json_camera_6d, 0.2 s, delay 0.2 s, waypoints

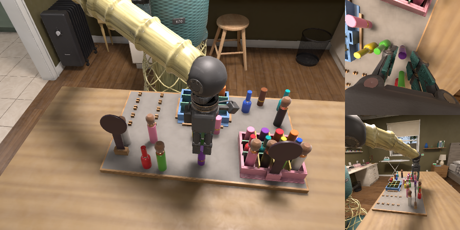R 84 77 689, 5 69 72, -14 72 -68, 34. Camera 679, -5 -69 -72
{"arm": {"position": [0.084, 0.077, 0.689], "rotation": [0.989, 0.067, -0.134, -0.140, 0.721, -0.678], "gripper": 0.034}}

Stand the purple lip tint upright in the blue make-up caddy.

{"arm": {"position": [0.085, 0.091, 0.703], "rotation": [0.989, 0.066, -0.134, -0.140, 0.721, -0.679], "gripper": 0.034}}
